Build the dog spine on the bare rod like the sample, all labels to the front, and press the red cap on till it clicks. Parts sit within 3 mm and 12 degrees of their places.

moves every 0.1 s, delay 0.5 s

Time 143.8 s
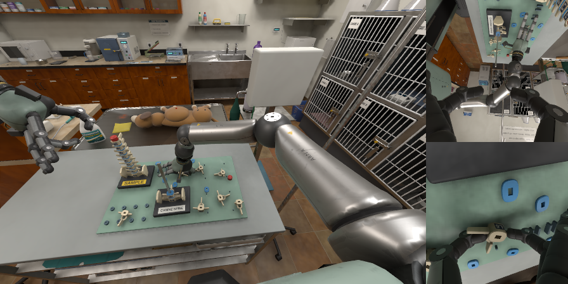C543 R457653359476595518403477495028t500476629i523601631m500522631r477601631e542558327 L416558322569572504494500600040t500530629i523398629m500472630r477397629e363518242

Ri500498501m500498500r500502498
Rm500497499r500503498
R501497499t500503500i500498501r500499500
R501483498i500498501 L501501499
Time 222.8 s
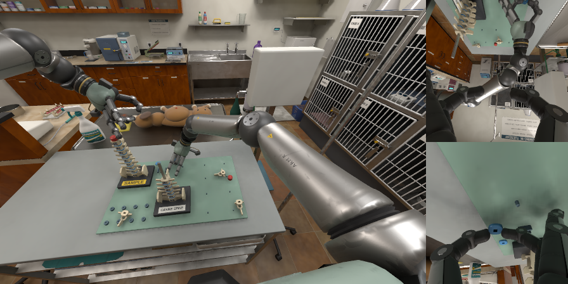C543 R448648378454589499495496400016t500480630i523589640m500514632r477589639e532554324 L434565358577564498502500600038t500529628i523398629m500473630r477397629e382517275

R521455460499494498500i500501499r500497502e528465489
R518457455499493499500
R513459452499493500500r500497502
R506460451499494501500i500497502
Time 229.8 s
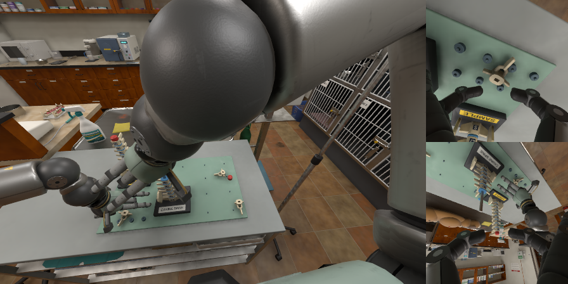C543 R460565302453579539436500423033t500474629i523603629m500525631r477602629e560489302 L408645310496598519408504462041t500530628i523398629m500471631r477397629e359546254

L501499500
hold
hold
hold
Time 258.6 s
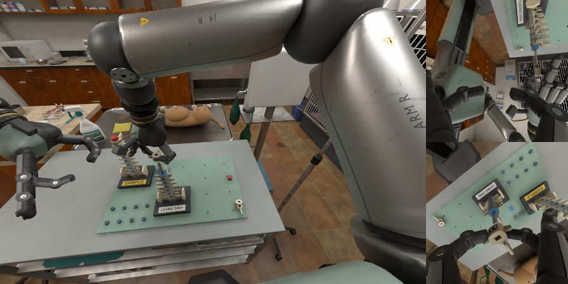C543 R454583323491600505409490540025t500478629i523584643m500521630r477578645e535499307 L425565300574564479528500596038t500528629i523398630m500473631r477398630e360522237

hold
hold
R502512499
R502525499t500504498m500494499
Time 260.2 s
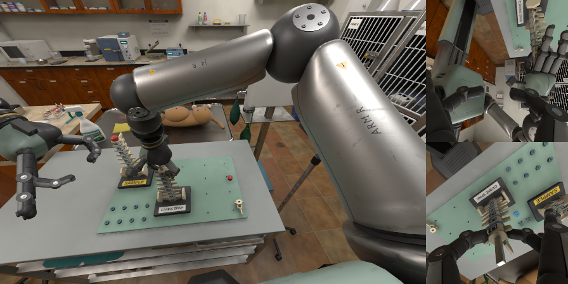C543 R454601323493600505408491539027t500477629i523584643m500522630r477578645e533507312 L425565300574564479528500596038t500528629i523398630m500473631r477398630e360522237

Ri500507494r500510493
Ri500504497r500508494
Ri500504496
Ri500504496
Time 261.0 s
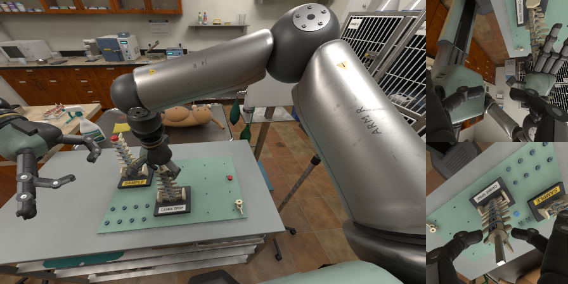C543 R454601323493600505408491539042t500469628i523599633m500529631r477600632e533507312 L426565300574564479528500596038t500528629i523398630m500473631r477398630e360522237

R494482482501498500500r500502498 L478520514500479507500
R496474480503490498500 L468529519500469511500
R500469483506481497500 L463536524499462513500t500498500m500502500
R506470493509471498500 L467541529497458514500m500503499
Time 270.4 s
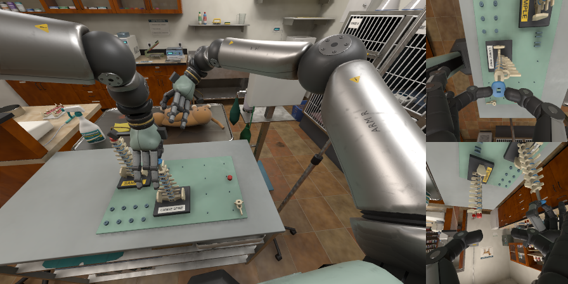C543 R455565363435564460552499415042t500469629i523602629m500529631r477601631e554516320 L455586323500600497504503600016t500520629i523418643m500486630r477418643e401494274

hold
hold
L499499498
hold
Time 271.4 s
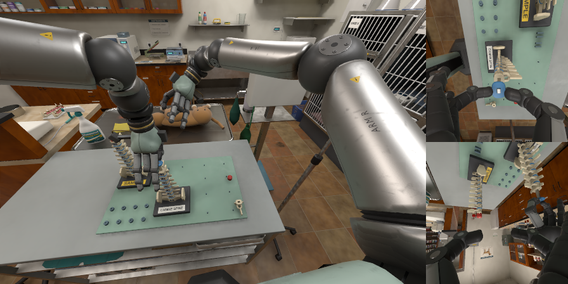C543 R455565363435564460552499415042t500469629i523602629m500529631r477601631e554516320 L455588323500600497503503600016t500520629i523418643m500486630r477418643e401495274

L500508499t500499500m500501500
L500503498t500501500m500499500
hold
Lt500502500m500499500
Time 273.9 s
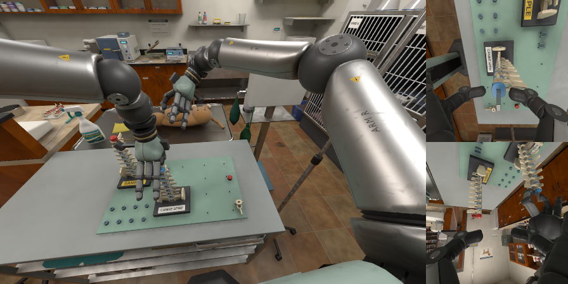C543 R456566363436565459554500416042t500469629i523602629m500529631r477601631e554516320 L454596323500600497504503600034t500527629i523397629m500475631r477400631e400499278

R537540475508490488500e502492495 L469468466496510464500
R540541475508489488500e504496497 L471469467495510464500
R544543474509489488500e507501500 L477473473494509469500
R544543473510489488500e511508504 L485480480495507478500
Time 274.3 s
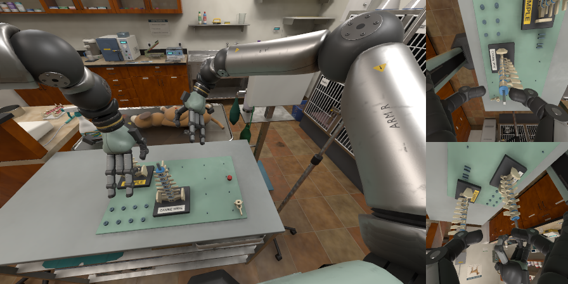C543 R468579355449576458562498422042t500469629i523602629m500529631r477601631e559509316 L443585319513599497507502600034t500527629i523397629m500475631r477400631e385498263

R544542472510488488500e515515508 L494488489497504488500
R543542472510488489500e517521510 L499495495498501496500
R542542472511488490500e518526511
R542543471512488490500e515526510 Le501501506
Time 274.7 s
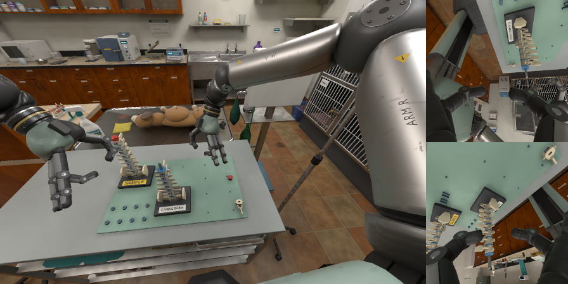C543 R489599343474589463574494433042t500469629i523602629m500529631r477601631e563504314 L429569304564576485523500597034t500527629i523397629m500475631r477400631e364514240

R540543473512488490500e510525509
R538545475511489491500e504523509
R527539482508492494500e502527510
R516532490504496497500e501529510
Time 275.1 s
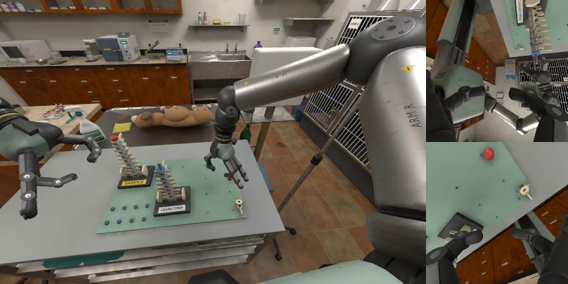C543 R507619331495597475583490446042t500469629i523602629m500529631r477601631e571510316 L426565300574564479528499596034t500527629i523397629m500475631r477400631e360519235

R507520496502499499500e499518506
R503507499e498506502
Re499503501
R500499499500500500500
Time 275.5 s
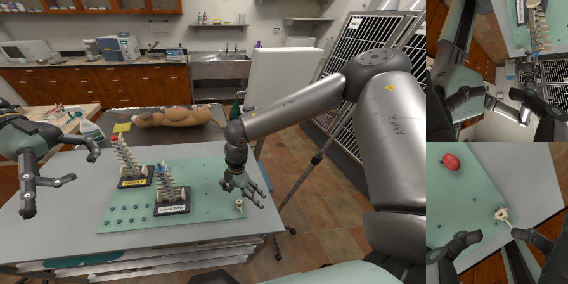C543 R524638321511599491590487459042t500469629i523602629m500529631r477601631e577521320 L426565300574564479528500596034t500527629i523397629m500475631r477400631e360520236

R501499499
hold
hold
L502499499
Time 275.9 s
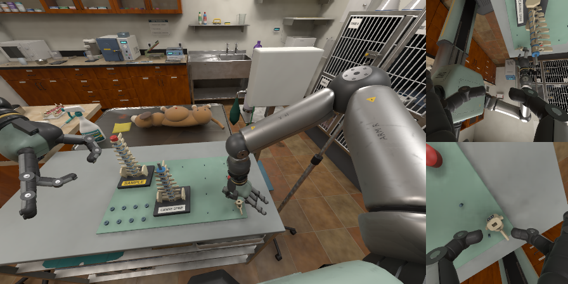C543 R527645319513599495591486460042t500469629i523602629m500529631r477601631e577529322 L426565300574564479528500596034t500527629i523397629m500475631r477400631e360520236

L503500499
hold
hold
R501509499
R501518500
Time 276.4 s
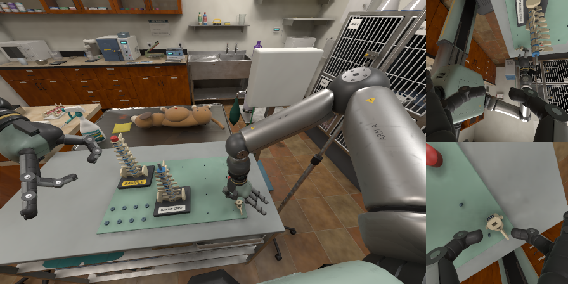C543 R527645319513599494591486460042t500469629i523602629m500529631r477601631e577529323 L426565300574564479528500596034t500527629i523397629m500475631r477400631e360520236

R501520500e498520505
R501516499t500503500m500498500r500502498e502523504
R501509499t500506500m500495500e503515502
Rt500509500m500492500
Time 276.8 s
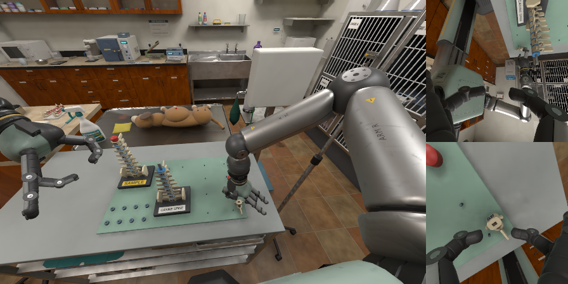C543 R527646319513599495591486460042t500469629i523602629m500529631r477601631e577529323 L426566300574564479528500596034t500527629i523397629m500475631r477400631e360520236

Rt500511500m500489500
Rt500499500m500498499r500502498
Rt500500499i500496503m500496498r500500499
Rt500502498i500494505m500494496r500496503
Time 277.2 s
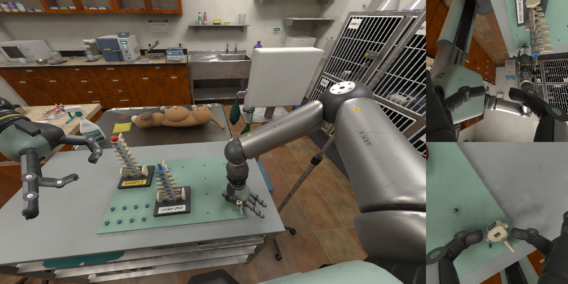C543 R527654319513599494591486460040t500470629i523602629m500528631r477601631e577537324 L426566300574564479528500596034t500527629i523397629m500475631r477400631e360520236

Ri500494505r500494505
Rt500505498i500494505m500494498r500494504
Rt500505498i500494505m500493498r500496503
Ri500493505r500497502
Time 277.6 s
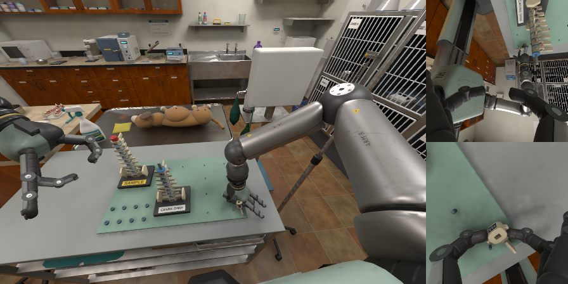C543 R527653319513599494591486460028t500476629i523602629m500522631r477600631e577538325 L426565300574564479528500596034t500527629i523397629m500475631r477400631e360520236

Rt500505498i500493504r500495503
Ri500493504r500497502
R501497499500501500500t500506498i500493504r500497502
R500485499i500493504m500492497r500497502 L500498499
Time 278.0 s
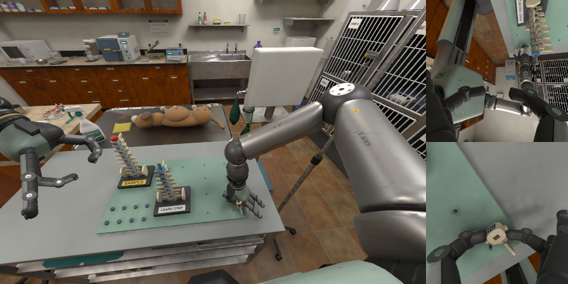C543 R527654319513599494591486460026t500476628i523596635m500520629r477592638e577538324 L426565300574564479528500596034t500527629i523397629m500475631r477400631e360520236

R496471498500504500500i500493504r500498501 L498498499
R483465494501517499500i500493503
R468466491501531499500t500504499m500493498
R460470489501540499500t500505498m500492497r500498501
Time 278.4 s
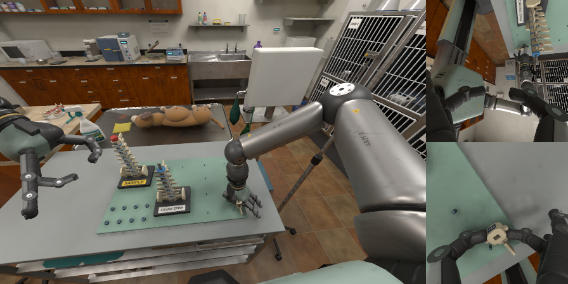C543 R527653319513599494591486460026t500477628i523587640m500520630r477588641e577538324 L426565300574564479528500596034t500527629i523397629m500475631r477400631e360520236

R458472490501544499500e476493502
R460471491501546499500r500497501e479486500
R465467492500547500500r500498501e485480496
R469464494500547501500r500498501e493483495
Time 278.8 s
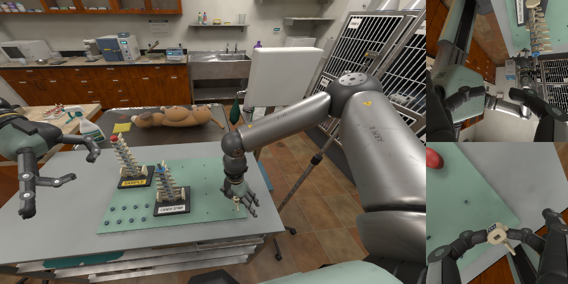C543 R521641318512599493582486444026t500477629i523579644m500521630r477586642e577532323 L425565300574564479528500596034t500527629i523397629m500475631r477400631e360519236

R472462495500547501500r500497501
R474461496501547501500
R474461497501547501500e495480492
R472460498501548501500r500497501e491475490
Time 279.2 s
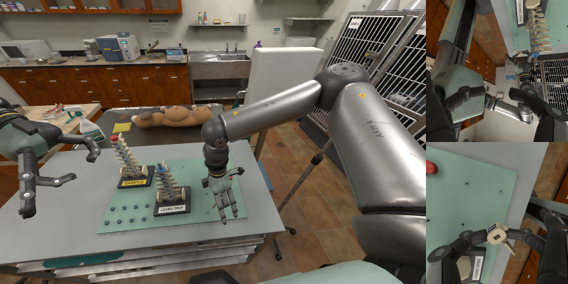C543 R503628314506599488529486405026t500477629i523578645m500520630r477583643e568528324 L425565300574564479528500596034t500527629i523397629m500475631r477400631e361519236

R471460500501547500500e488480492
R471461502500546500500e484476489
R469461506501547501500e479475487
R466463511501547500500e472475485
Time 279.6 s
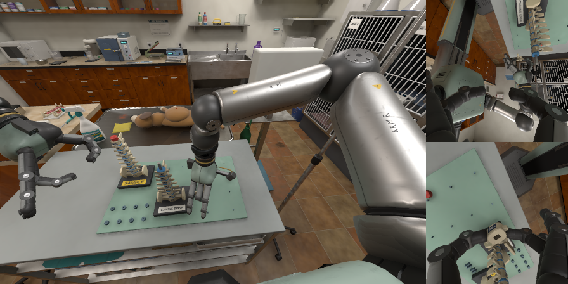C543 R490612312495599488461487409026t500477629i523578645m500520630r477580644e566521322 L425565300574564479528500596034t500527629i523397629m500475631r477400631e360519236

R463464516500547500500e465476483
R462469519500544501500e462477480
R465478518501538501500e462485483
R476492513501527500500e470497492
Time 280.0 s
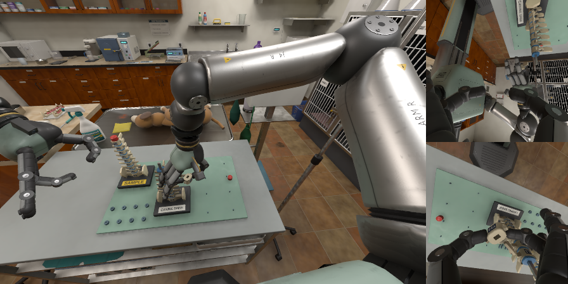C543 R476594313488599494411487457026t500477629i523578645m500520630r477578645e561510317 L425565300574564479528500596034t500527629i523397629m500475631r477400631e361519236

R488504508501516500500e482505499
R496506504500507501500
R501502501500502501500
hold
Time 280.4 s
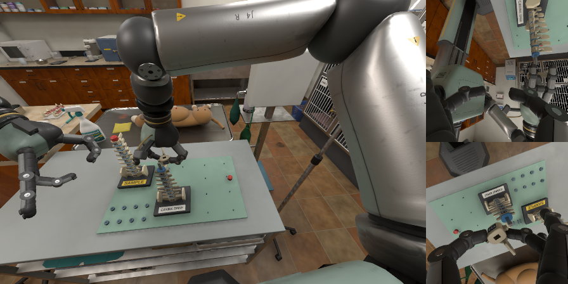C543 R460580321487599503403487522026t500477629i523578645m500520630r477578645e547499310 L425565300574564479528500596034t500527629i523397629m500475631r477400631e361519236

hold
hold
hold
R501501498
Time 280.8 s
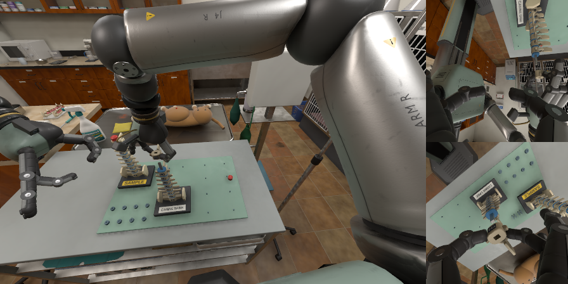C543 R454581324488599505411487543026t500477629i523578645m500520630r477578645e538499308 L426565300574564479528500596034t500527629i523397629m500475631r477400631e361519236

R502504497499500499500
R502506496499500498500
R501507497499500498500
R501507498
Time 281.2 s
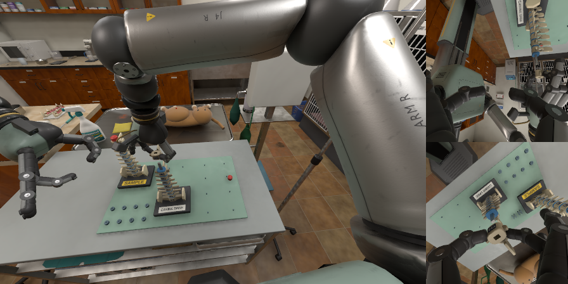C543 R454581324488599506411486543026t500477629i523578645m500520630r477578645e538500308 L425565300574564479528500596034t500527629i523397629m500475631r477400631e361519236

R501507499
R502508499
R502509498
hold
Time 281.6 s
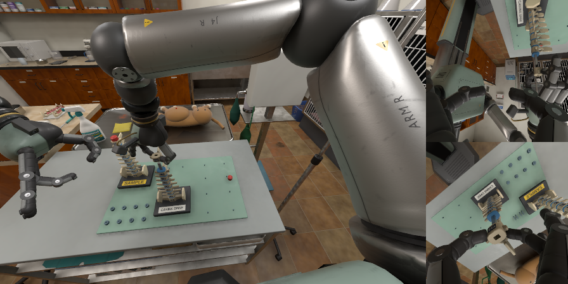C543 R454583323490599505410489543026t500477629i523578645m500520630r477578645e537500308 L425565300574564479528500596034t500527629i523397629m500475631r477400631e361519236

R501501499
R501499499
hold
R501501499
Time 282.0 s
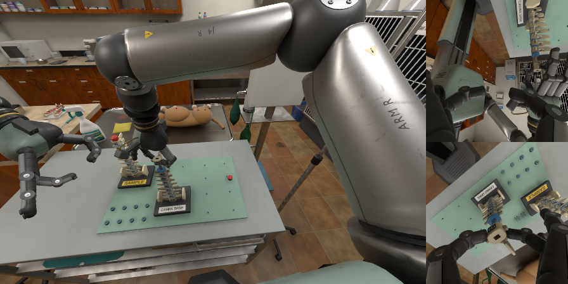C543 R454587323490599504410489543026t500477629i523578645m500520630r477578645e536502310 L426565300574564479528500596034t500527629i523397629m500475631r477400631e361519236

R501511499t500504498m500494498
R501520499t500503499m500496499
R501516499t500501500m500499500
Rt500499500m500501500
hold
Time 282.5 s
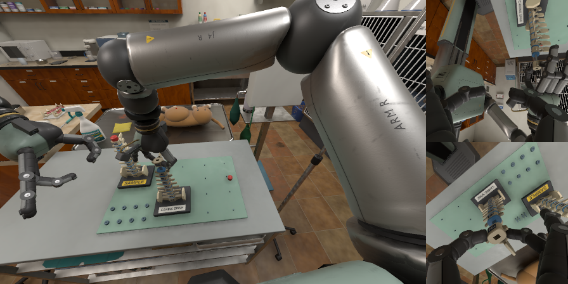C543 R454588323490599504410489543026t500477629i523578645m500520630r477578645e536503310 L425565300574564479528500596034t500527629i523397629m500475631r477400631e361519236

Rt500499500m500501500
R502499499t500499500m500501500
Rt500497500i500502499m500504500r500502499
Rt500492500i500509496m500507500r500509495
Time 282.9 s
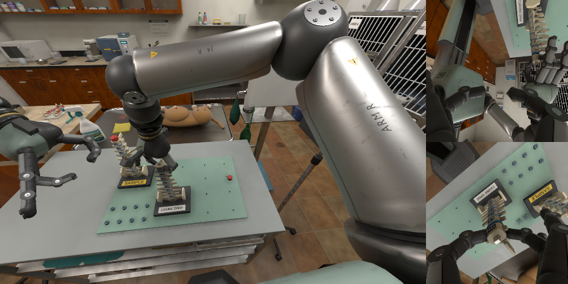C543 R454594323490599504410489543026t500477629i523578645m500520630r477577645e535506312 L425565300574564479528500596034t500527629i523397629m500475631r477400631e361519236

Rt500493500i500514493r500517491
Rt500496500i500517490r500517490
Ri500515490r500512492
Ri500512491r500510492
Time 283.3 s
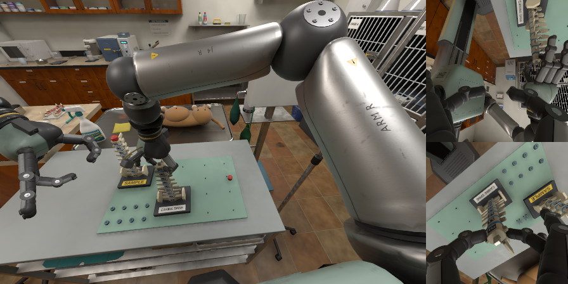C543 R454594323490599504410489543029t500475629i523578645m500522631r477577645e535507313 L425565300574564479528500596034t500527629i523397629m500475631r477400631e361519236

hold
Rr500506495
Ri500502498
hold
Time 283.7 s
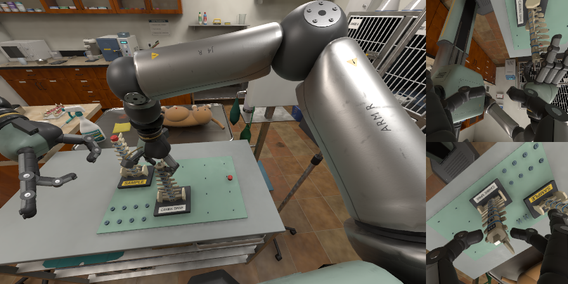C543 R454594323490599504410489543041t500469629i523590639m500528631r477592638e535506312 L425565300574564479528500596034t500527629i523397629m500475631r477400631e361519236

hold
R497490489
R494481479500499500500e493488489
R501482476501491499500
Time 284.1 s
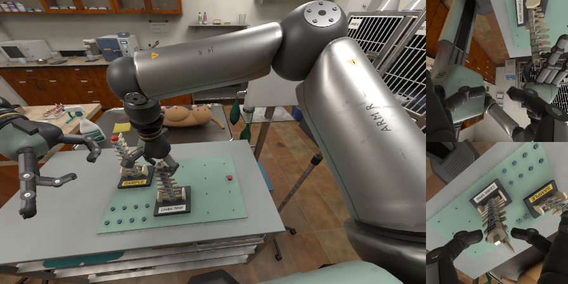C543 R454594323490599504410489543042t500469629i523601630m500529631r477601630e535507312 L425565300574564479528500596034t500527629i523397629m500475631r477400631e361519236

R513491478501482499500t500502500m500498500
R529503483500471499500t500503499i500499501m500496499r500499501
R543513490501461499500t500502500i500501500m500499500r500501500
R550525499502458499500e539501508
R552534506503458499500m500501500e539505509
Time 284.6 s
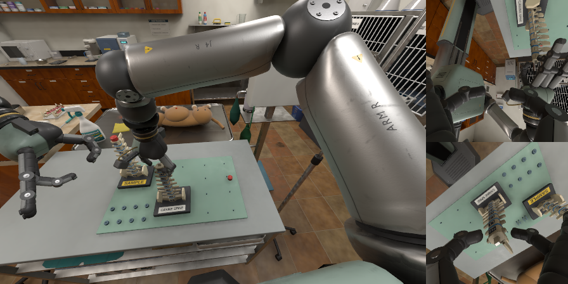C543 R452590319490599504410489542042t500469629i523602629m500529631r477602629e534504310 L425565300574564479528500596034t500527629i523397629m500475631r477400631e361519236

R548538512504462500500e536512510
R546541517504465501500e536517511
R544542521504467501500e536520510
R543541525504469502500e537523509
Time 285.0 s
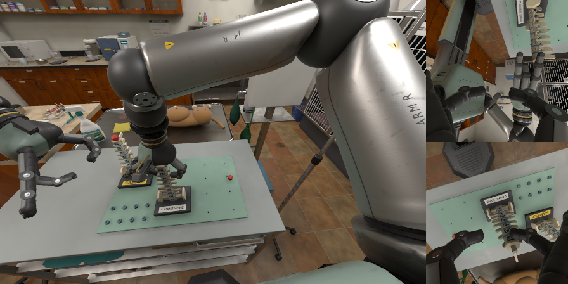C543 R463591312490600503400490502037t500471629i523602629m500526630r477602629e545501311 L426565301574564479528500596034t500527629i523397629m500475631r477400631e361519237

R543540529504471503500e539525507
R542536532504473504500e539524503
R540532536504475504500e541533503
R538530540504477505500e542541502
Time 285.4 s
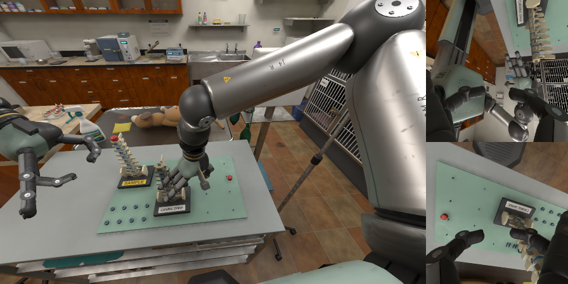C543 R484607317489599503416492446038t500471629i523601630m500527630r477603629e562505315 L425565300574564479528500596034t500527629i523397629m500475631r477400631e360520236

R536531542503479505500e536540500
R533531539503482504500e525539500
R522528526502488503500e514530501
R511523513501494501500
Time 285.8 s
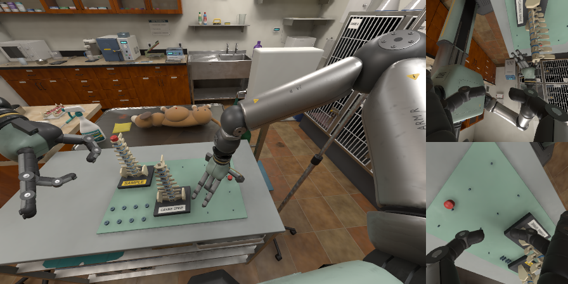C543 R502625330484599503448494415038t500471629i523601630m500527630r477603629e579515317 L425565300574564479528500596034t500527629i523397629m500475631r477400631e360519236

R504513504501497500500
hold
hold
R500499499
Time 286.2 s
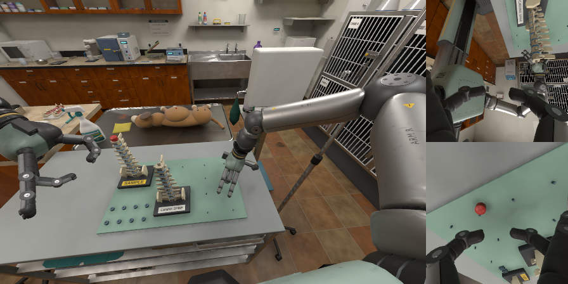C543 R518639348477597501477496403038t500471629i523601630m500527630r477603629e594533317 L425565300574564479528500596034t500527629i523397629m500475631r477400631e360519236

hold
hold
hold
R499499500
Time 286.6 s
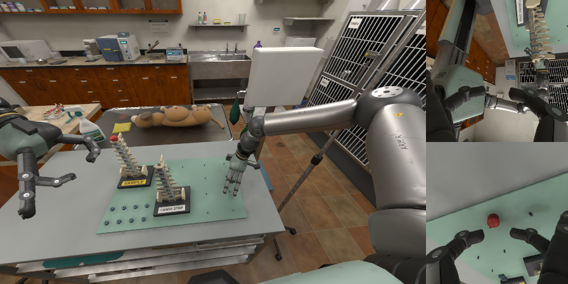C543 R521646351476597500483496402038t500471629i523601630m500527630r477603629e595537317 L425565300574564479528500596034t500527629i523397629m500475631r477400631e360519236

hold
hold
hold
R501509501
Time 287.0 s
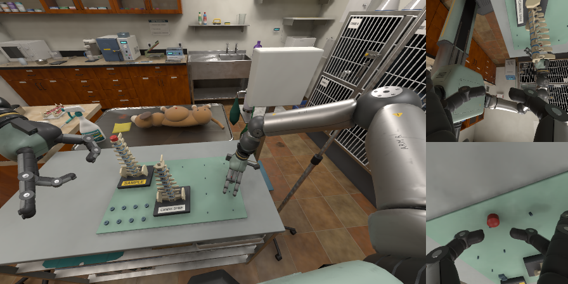C543 R521646351476597501483496402038t500471629i523601630m500527630r477603629e595537317 L425565300574564479528500596034t500527629i523397629m500475631r477400631e360519236

R501518503
R500520502
R500517501t500502500m500498500
R501510499t500505500m500495500
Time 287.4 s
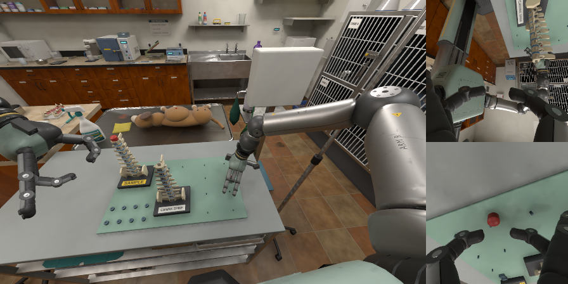C543 R520646352476597501483497402038t500471629i523601630m500527630r477603629e595537318 L425565300574564479528500596034t500527629i523397629m500475631r477400631e360519236

Rt500509500m500492500
R501500498t500511500m500489500
Rm500495500
Rt500507500m500495500
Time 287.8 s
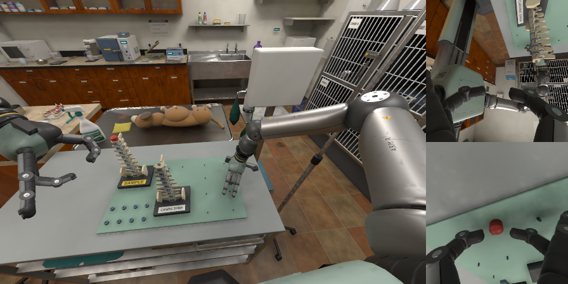C543 R520652353476597501483496402038t500471629i523601630m500527630r477603629e593541319 L425565300574564479528500596034t500527629i523397629m500475631r477400631e360519236

Rt500495499i500501499m500498499r500499501
Rt500496498i500499501m500494497r500496503
Rt500497499i500495504r500494505
Rt500502499i500494505m500494498r500494505
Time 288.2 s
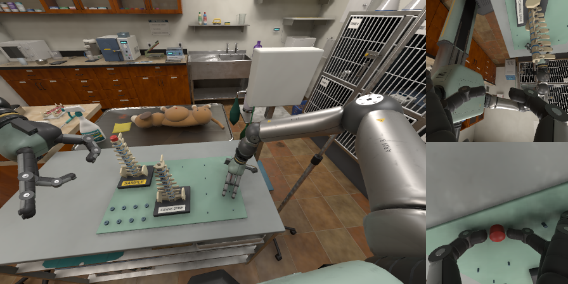C543 R520654353476597501483497402025t500478629i523601630m500520630r477603629e593543320 L425565300574564479528500596034t500527629i523397629m500475631r477400631e360519236

Ri500493506r500494505
R501500500t500504499r500494505
Ri500493506r500493505 L501499499
R501497500m500496499r500494504
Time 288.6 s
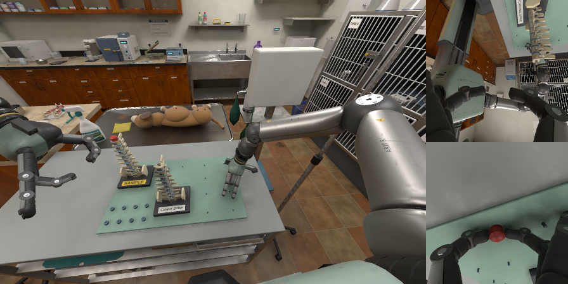C543 R520654353476597501483497402022t500479628i523601631m500518630r477602630e593543320 L425565300574564479528500596034t500527629i523397629m500475631r477400631e360519236

R500484499i500493505m500495499
R496468498r500496502
R484456492501502500500i500497502m500496499r500496502e498475497
R472451485500503500500t500502500i500497502m500497499r500498501e488473500
